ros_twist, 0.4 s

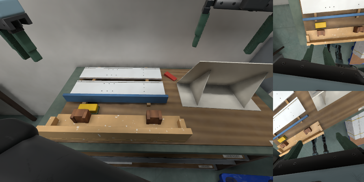R 510 -90 1199, 0 0 -100, 0 -100 0, 110. L 354 386 1168, 1 -3 -100, -1 -100 3, 32. Base. Head 18 47. Camera 186 25 1320, 65 22 -73, 32 -95 0

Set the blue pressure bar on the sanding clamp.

right_twist: {linear: {x: 0.000, y: 0.000, z: 0.000}, angular: {x: 0.00, y: 0.00, z: 0.00}}
right_gripper: {position: 0.110}
left_twist: {linear: {x: -0.003, y: 0.051, z: -0.029}, angular: {x: -0.24, y: -0.11, z: -0.10}}
left_gripper: {position: 0.032}
cmd_vel: {linear: {x: 0.000, y: 0.000}, angular: {z: 0.000}}
head: {pan: 0.00, tilt: 0.00}
